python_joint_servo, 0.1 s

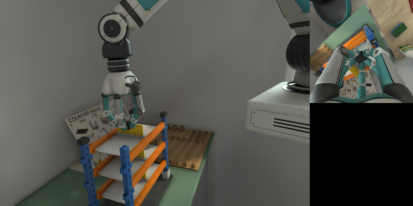R joints -47 27 101 0 53 26, 423 395 1168, -2 -1 -100, 93 36 -2, 16, tips 0 -19 146, 17 -5 145, 7 13 144, -7 13 144, -18 -6 145. Torso joints 875. Base. Camera -13 699 1368, 69 -67 -26, -71 -71 -5
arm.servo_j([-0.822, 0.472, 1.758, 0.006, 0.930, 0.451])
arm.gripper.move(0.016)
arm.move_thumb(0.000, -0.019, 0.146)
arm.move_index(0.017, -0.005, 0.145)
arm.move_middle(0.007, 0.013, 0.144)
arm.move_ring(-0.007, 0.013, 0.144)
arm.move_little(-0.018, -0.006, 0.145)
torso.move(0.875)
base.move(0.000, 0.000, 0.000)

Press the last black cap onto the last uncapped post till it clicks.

arm.servo_j([-0.893, 0.504, 1.732, 0.016, 0.929, 0.514])
arm.gripper.move(0.001)
arm.move_thumb(0.000, 0.008, 0.127)
arm.move_index(-0.017, 0.001, 0.120)
arm.move_middle(0.011, -0.011, 0.132)
arm.move_ring(-0.011, -0.009, 0.134)
arm.move_little(0.016, 0.000, 0.119)
